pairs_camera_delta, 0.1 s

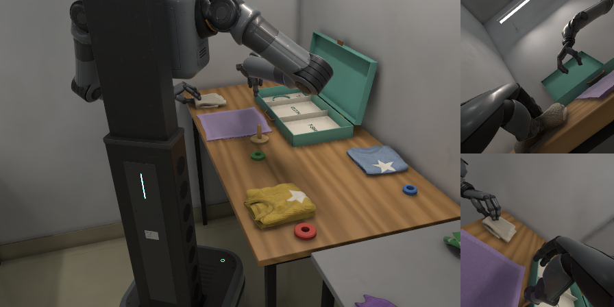R 95 -256 1693, 4 78 63, -12 -62 77, 51, tips 17 13 123, 27 80 125, 6 81 124, -16 81 121. L -147 -239 1879, 85 35 39, -48 81 33, 3, tips 14 -35 123, 24 -54 126, 6 -55 128, -13 -48 121. Base. Camera 725, -5 -87 -48

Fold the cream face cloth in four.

R: position x=+0 y=+0 z=+0 grip=+1 thumb thumb_x=+0 thumb_y=+0 thumb_z=+0 index index_x=+0 index_y=+0 index_z=+0 middle middle_x=+0 middle_y=+0 middle_z=+0 ring ring_x=+0 ring_y=+0 ring_z=+0 | L: position x=-7 y=+2 z=-1 rotation rx=+0.2 ry=+1.0 rz=-2.0 grip=-3 thumb thumb_x=+8 thumb_y=-39 thumb_z=-20 index index_x=-2 index_y=+25 index_z=-13 middle middle_x=+0 middle_y=+20 middle_z=-11 ring ring_x=+0 ring_y=+1 ring_z=+0 | base forward=+0 left=+0 turn_left=+0.0
